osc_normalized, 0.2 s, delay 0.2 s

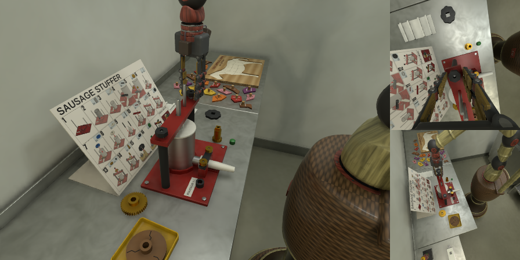R 578 50 229, 0 0 -100, -100 -6 0, 43. Camera 185 618 560, 45 -68 -58, -83 -56 2

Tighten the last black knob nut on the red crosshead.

[0.003, -0.005, -0.001, 0.000, 0.005, 0.713, 0.34]
